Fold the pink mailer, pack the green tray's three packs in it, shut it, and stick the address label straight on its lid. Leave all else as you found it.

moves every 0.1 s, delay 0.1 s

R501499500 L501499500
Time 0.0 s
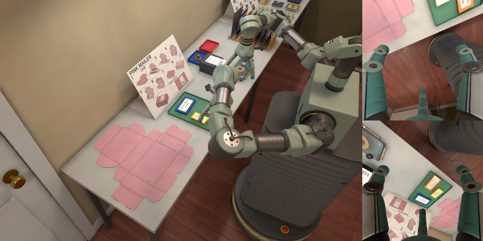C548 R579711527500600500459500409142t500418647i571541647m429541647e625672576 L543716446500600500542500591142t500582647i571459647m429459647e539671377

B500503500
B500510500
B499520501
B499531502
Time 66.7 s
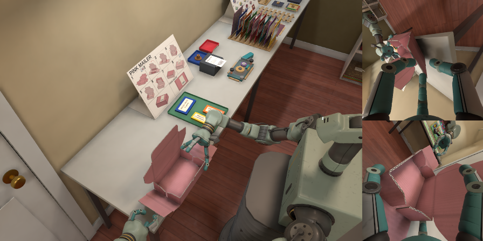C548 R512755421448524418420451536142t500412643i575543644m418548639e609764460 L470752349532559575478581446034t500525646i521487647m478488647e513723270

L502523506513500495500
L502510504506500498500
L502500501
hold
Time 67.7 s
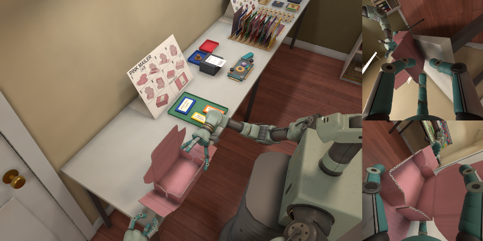C548 R512755421448524418420452536142t500412643i575543644m418548639e609764460 L470762351535542584484591462034t500525646i521487647m478488647e515732275

hold
hold
hold
L505498511
L509498521500502500500
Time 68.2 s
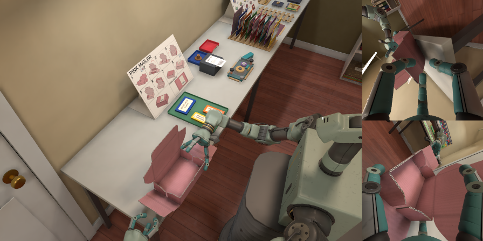C548 R512755421448524418420451536142t500412643i575543644m418548639e609764460 L470761351535542584484591462034t500525646i521487647m478488647e515732274

L509496525500507500500
L507493521501511500500
L506488518501513499500
L507486517502511499500
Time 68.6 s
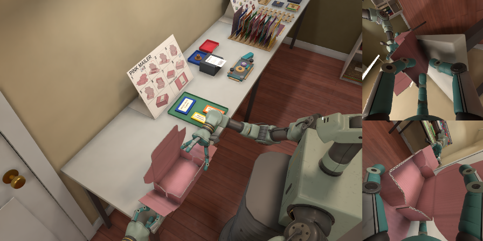C548 R512755421448524418420451536142t500412643i575543644m418548639e609764460 L473760358541541581482591463034t500525646i522488647m478488647e512731280

L511483519502507499500
L514482521502503499500
L517482523
L518485524501500499500
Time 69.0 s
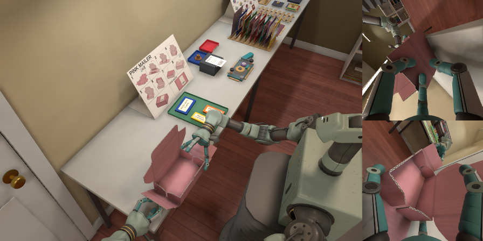C548 R512755421448524418420452536142t500412643i575543644m418548639e609764460 L476756364550539578479592467034t500525646i522488647m478488647e509729286

L518488526
L518492527
L517497526
L515501524e503512514
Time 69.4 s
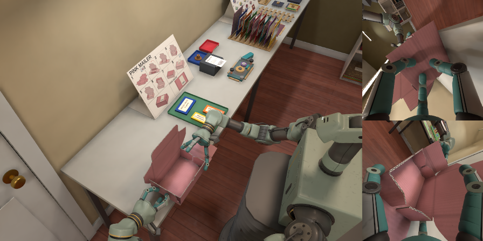C548 R512755421448524418420452536142t500412643i575543644m418548639e609764460 L482751374550538578480593468034t500525646i521488647m478488647e510732287

L511507518
L508511512
L504514506i501500500
L503516503m500501500
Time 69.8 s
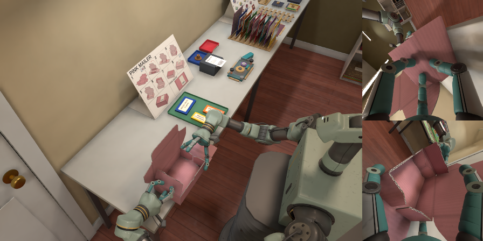C548 R512755421448524418420451536142t500412643i575543644m418548638e609764460 L486752381550537578480593468034t500525646i521487647m478487647e511736291

L502517502
L503517501i501504500
L503513501m499505499
L503509501t500502501i500506499
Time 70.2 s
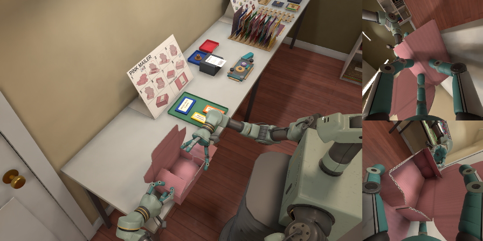C548 R512755421448524418420451536142t500412643i575543644m418548638e609764460 L486757381550537578480593469036t500523646i522483647m479483647e512737292

Lt500503502i499507499m500507499
hold
Lt500498500i494509497m505509498
Lt500491497i488512495m511512495
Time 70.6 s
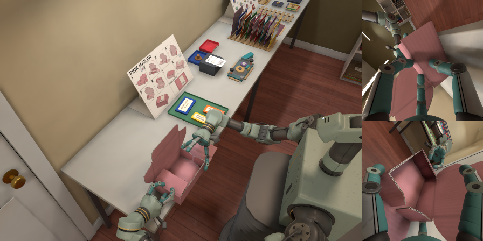C548 R512755421448524418420451536142t500412643i575543644m417548638e609764460 L486758381550537578480593469038t500525647i522482647m478482647e512737292

Lt500491496i488512494m512512494
Lt500492497m510511495
Rt500501501m501499501 Lt500498499i496509497m504509497
Rt500501500 Lt500500501i499507499m501507499
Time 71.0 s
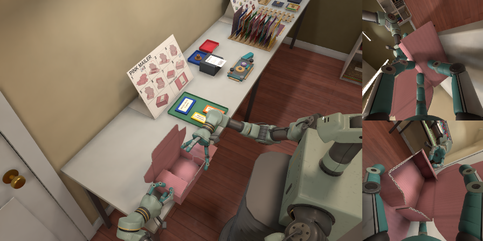C548 R512755421448525418420451536142t500412643i575543644m417548638e609764460 L486758382550537578480593469029t500520645i517484645m483484645e512737292

Rt500499499i501501499m499501499 Lt500501501i500507500m500506500
Rt500498498i502501498m498501498 Lt500502501i501506500m499506500
Rt500497498i503502498m498501498 Li502506500
Lt500503501m498506500
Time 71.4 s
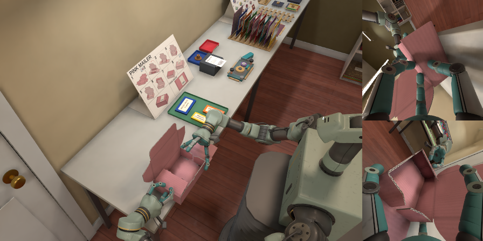C548 R512755421448525418420451536142t500411642i575543644m416550637e609764460 L486758382550537578480593469030t500520645i517483646m483483646e512737292

R501499500 Li503505500m498505500
R502499502
R504499506 Lm497505501
R508499512 Li503505501
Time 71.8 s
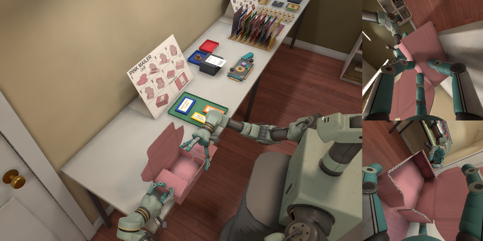C548 R512755421448524418421451536142t500408641i578545642m414551635e609764460 L486758382550536578481593469031t500523646i517483645m483483645e512738292

R511499517 Lm498506500
R513499520t500498499i503502498m502498502e509498507 Lt500502501i503502501m497502501
R512500518m504497504 Li505505501m495505501
R508500512 Li506506501m494506501
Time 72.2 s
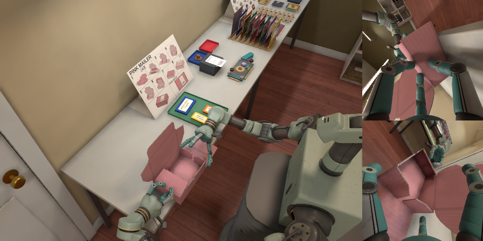C548 R516755427448524418420451536142t500407640i579546641m415550636e612763463 L486758382550536578481593469033t500524646i517482646m483482646e512738292

Ri502501498m503498502 Li507507501m494508501
Rm502499501 Li507508502m493508502
Ri501500499 Li507508502m493508502
L501499500500500500500i506507502m493507502
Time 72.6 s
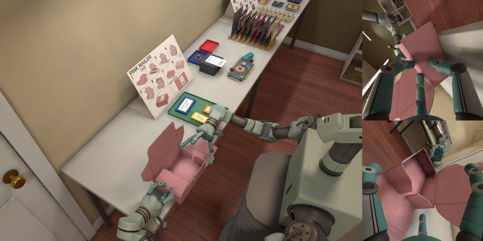C548 R517755429448524418420451536142t500406640i581547639m419547639e614763464 L487758382550536578481593469034t500525647i519483646m482483646e512738292

Li507507501m493507501
Li507508501m493508501
Li506508500m494508500
Lm494508500
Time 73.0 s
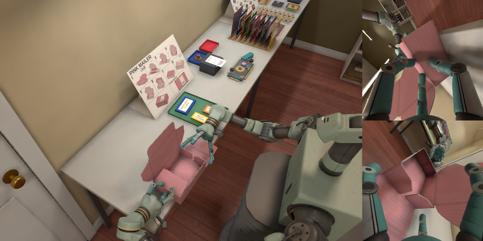C548 R517755429448524418420451536142t500406640i581547639m419547639e614763464 L486757382551535579481594470036t500525647i522486647m478486647e512738292

L501505499i505508500
R501499500 L501510499498500501500t500499499i504507499
L500513499497500502500m497507499
Li503508499
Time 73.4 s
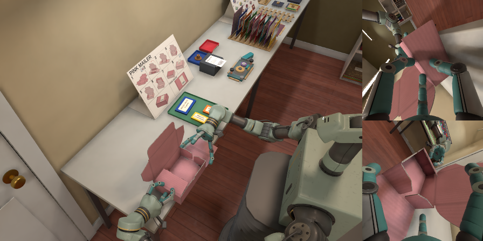C548 R517755429448524418420451536142t500406640i581547639m419547639e614763464 L486757382551535579481594470037t500525647i523486647m476487647e512738292

L501511499m497510499
Li502512499m498511499
Li501513499m498512499
Lm498513499
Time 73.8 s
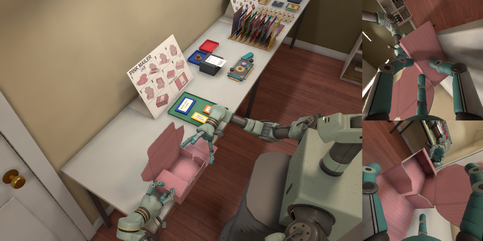C548 R518755429448524418420451536142t500406640i581547639m419547639e614763464 L486758382550536579480593470039t500525646i524483647m477484647e512738292

Li501515498m499514499
Li500515498
R501499500 Li500516497m499515498
Li499516497m499515498
R502499500 Li499517497m500516498
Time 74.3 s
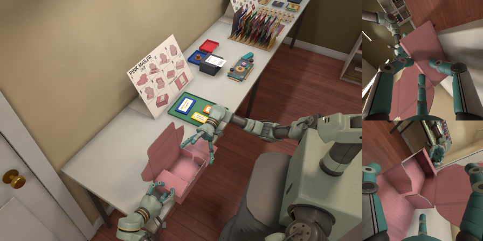C548 R518755429448524418420451536142t500406640i581547639m419547639e614763464 L486758382550536579480593470038t500525646i524484647m477484647e512738292

Li499518496m500516497
Li498518496m500517497
R500499500 Li498518496
Rt500501501 Li497518496m501517497
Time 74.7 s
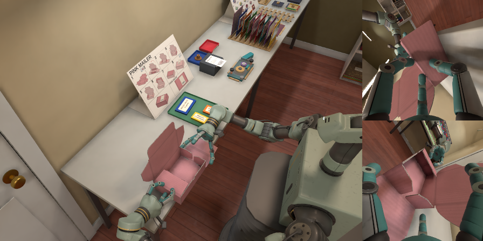C548 R518755429448524418421451536142t500406640i581547639m419547639e614763464 L486758382550536579480593470037t500525646i524485647m477485647e512738292

R503497501503499501500t500510506i493496506m508495506 Li497519496
R509494503508498502500t500512507i491495507m510494507 Lm501517496
R515491505512497504500t500512505i490494506m510494506 Li496519495
R517490505514496504500t500508502i488493503m510494503 Li496519495m502518496
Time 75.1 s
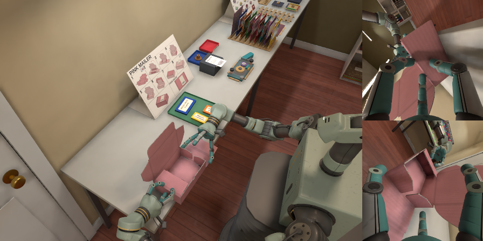C548 R520754430449528419421448532142t500416646i575543644m426543644e615762465 L486758382550536579480593470037t500525646i524486647m477486647e512738292

R518490505514496505500t500505501i489494502m509495502 Li496519495
R517490505514496504500t500503500i489494501m512493501 Li495519495
R516491505515495504500t500503500i489494500m511494500 Li495519494m503517495
R513490503515495504500t500506500i490494500m510494500 Li495520494
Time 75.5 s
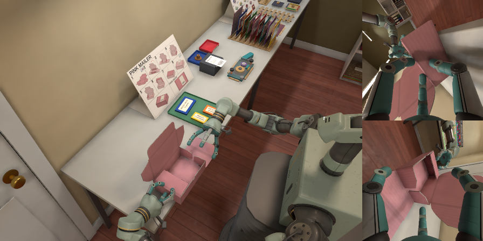C548 R526751432451539422423439518130t500423647i561536647m439536647e619757472 L486757382550536579480593471036t500525646i523486647m477487647e512738292

R508490499515494504500t500510500i490494500m510494500 Li494520494m504517495
R501489494515493504500t500510500i490494500m510494500 Lm504517495
R494488489516492504500t500509500i490494500m510494500 Lt500501501
R490488486517491503500t500508500i490494500m510494500 Lm505517495
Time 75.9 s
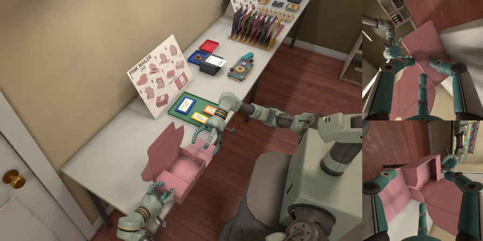C548 R529748432454551428426433500103t500435647i549528647m451528647e619751477 L486757382551536579480593470036t500525646i523487647m477487647e512737292

R488488485518491503500t500508500i490494500m510494500 Li493520494
R488488484518491503500t500509500i490494500m510494500 Li493520493
R487488483517491503500t500510500i490494500m510494500 Lm506517495
R486489482516490503500t500510500i489494500m511494500 Li492520493
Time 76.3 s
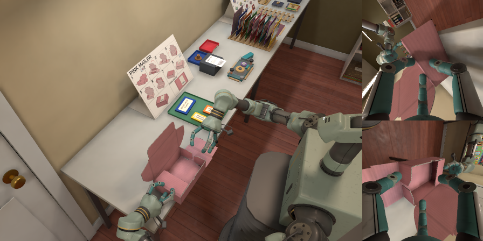C548 R525744427460565436430433476078t500445647i537521647m463521647e608743481 L486757382551536578480593470036t500525646i523487647m477487647e512737292

R483491481516490503500t500510500i489494500m511494500
R480494478515489503500t500511500i489494500m511494500
R477496476514489503500t500512500i489494500m511494500 Li491520492m507518494
R475498475512488504500t500513500i489494500m511494500
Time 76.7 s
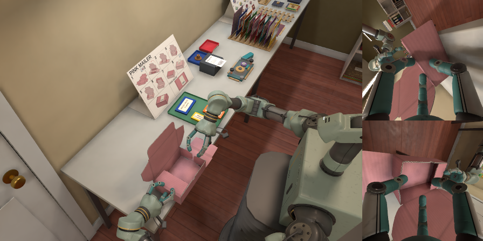C548 R518742420465576445437437454050t500458647i525514647m475514647e594734481 L486757382550536578480593470036t500525646i523487647m477487647e512737292

R474499474512488504500t500513500i490494500m510494500
R474499474512488504500t500513499i495497499m505497499 Li490521492m508518494
R475500474511489503500t500514499i497498499m504498499
R477500475509491502500t500506499i498499499m502498499 Lt500502501i490521491
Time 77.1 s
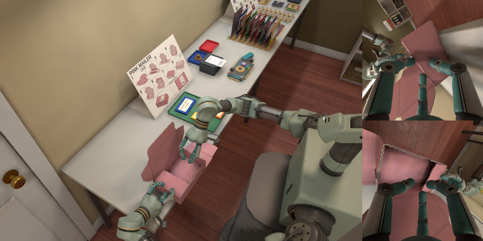C548 R510742412469581451447442438025t500473647i515509647m485509647e580727475 L486757382550536578480593470036t500525646i523487647m477487647e512737292

R479502476506494501500t500507497i488493494m513493494 Lm509518493
R481502478t500503500i499500500m501500500 Li489521491
R482504479m498501501
R483504479t500501502i505503503 Li489521490
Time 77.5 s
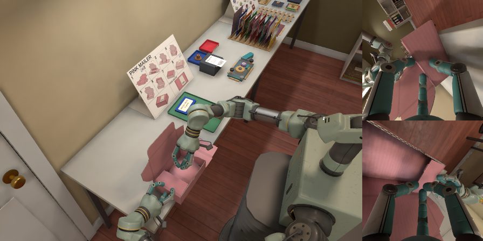C548 R502743403472585456453447429008t500482645i508505644m492505644e569723468 L486757382550536579480593470036t500525647i523487647m477487647e512737292

R483504479t500504498i495496497m505497497 Li488521490m510518493
R483504479t500514493i482489489m518489489
R487503483t500501500i502501501m498501501
R493501491500500501500 Li488521490
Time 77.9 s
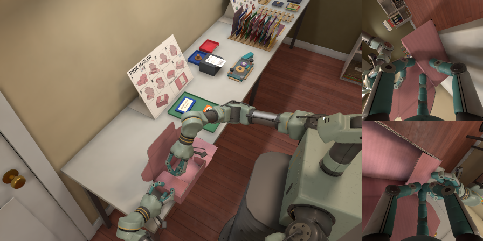C548 R495745394472585456453447429000t500490643i506502642m494502642e563723461 L486757382550536578480593470036t500525647i523487647m477487647e512737292

Rt500495503 Lm511517492
Li487521490
hold
R500500500
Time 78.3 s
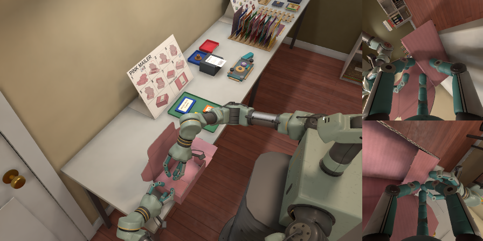C548 R494745393471585456454447429014t500485646i513507646m487507646e562723459 L486757382550536578480593470036t500525647i523487647m477487647e512737292

Li487521489m512517492
hold
Li486521489
R500502500
R500512499
R499523499
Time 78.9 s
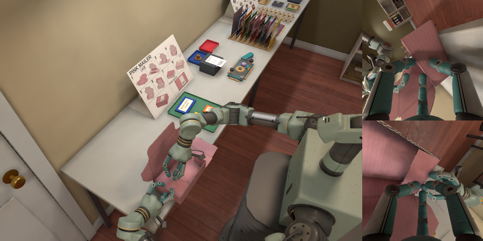C548 R494745393471585456454447429014t500485646i513508647m487507646e562723459 L486757382550536578480593470035t500525647i522487646m477488647e512737292

R499530499
R500530500 Li487521490m512517492
R501528500
R500526499 L501511498i487521490
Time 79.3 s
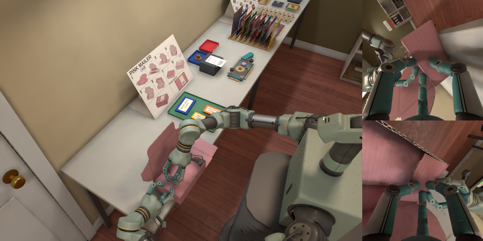C548 R493755392471585456454447429014t500486646i513508647m487507646e564729458 L486757382550536578480593470034t500525647i522488646m478488647e512737292

R497524496 L501509498t500503501m512516492
R495523492 L501507498m511515492
R493519489 L500506498
R493514488i502500501 L500506498i490517492m508512494
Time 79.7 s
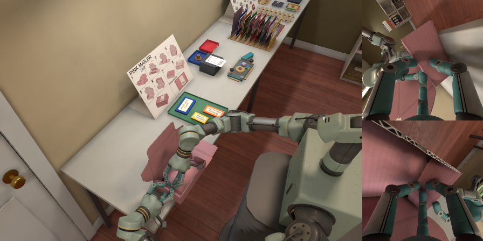C548 R493764392471585456454447429014t500485646i512507646m487507646e565734456 L486757382550537578479593470029t500526647i519491645m481491645e512737292

R494507490m499501501 Li491515493
R496503493i502501501 L501507499i492514494m506509496
R498501494 Lt500499500i493512495m505508497
Ri502505502m498504502 Lt500498499i494511495m505507497
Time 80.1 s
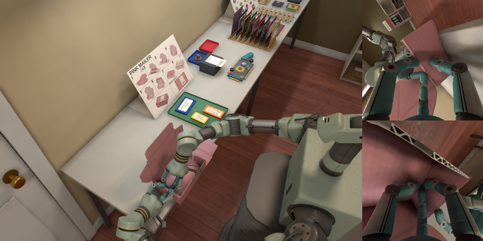C548 R491767389471585456454447429012t500485646i513504646m488505645e564735452 L486757382550537578480593469028t500527647i518493644m482493644e512737292

Ri501506502m497505502 Li494510495m504506497
Ri502507502m497506503 Lt500497499i495510496m504505497
Rm497507503 Lt500496499i496509497m503505498
Ri502508502 Lt500496500i497508498m502504499
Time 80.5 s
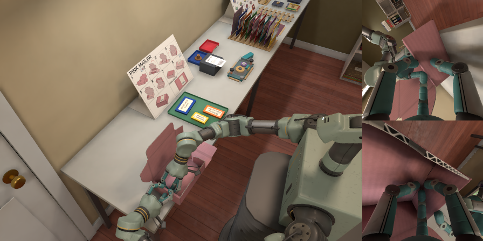C548 R490768388471585456454447429012t500485646i513504646m488505646e564736452 L486757381550538578479593469029t500527647i518492644m482492644e512737292

Rm497508502 Li498508499m502503500
Ri502508502 Li499507499m501503500
Ri502508502m498508502 L504505502t500497499i500507499m501503500
R499498496i502509502m498508502 L505502503i500507499m500502500
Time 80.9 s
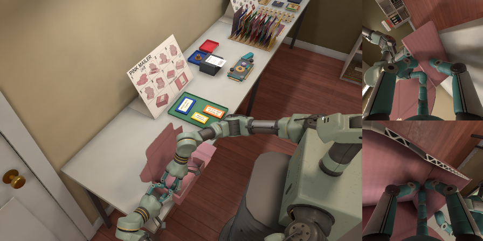C548 R490768388471585456453447429014t500485646i513506646m486506646e564736452 L485757381550538578479593468028t500525647i518491645m481491645e512737291

R498498495m498508502 L505499504i501506499m499502500
R497498493m498508502 L505498504t500497499i502505500m499501501
R497498493i502509503m498509502 L505498504t500496499i503504501m498500501
Ri502509503 Li503503501m498499501
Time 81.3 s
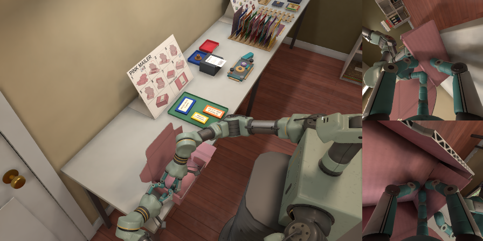C548 R490768387471585456453447429014t500485646i513507646m487507646e563736451 L486757381550539578479592468029t500527647i518492645m481491645e512737291

Li504501501m497498501
Lt500494498
Ri502509502 Li505499501m497498501
Li505499502m499498501
Lt500494498i506498502
Li506498502
L505501504t500494499
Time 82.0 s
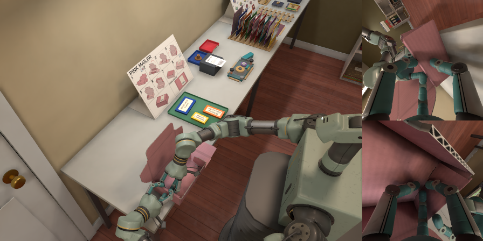C548 R490768387471585456453447429014t500485646i513507647m487508646e563735451 L486757381549539578479592467033t500526647i520491646m478488647e512736291

R501497499 L505504504t500494499i504498502
R502497500 L504508503t500494499
R502497501 L504511503i502500501m500500499
R502497500 L504514502m500502499
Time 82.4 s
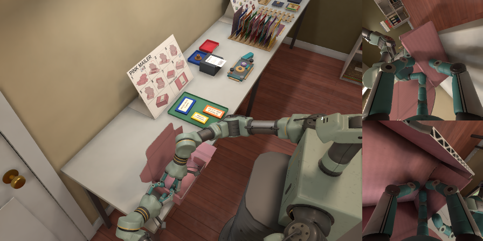C548 R490768387471585456453448429015t500485646i513508647m487508647e563736451 L486758381549539578479592467035t500523646i523486647m478486647e512737291

L504516502t500499500i501504500
Rm498505502 L504516502t500502501m501506499
R500497499 Lt500505502i500508499m502507499
Ri503505502m499504501 Lt500506502i499510499m501511499
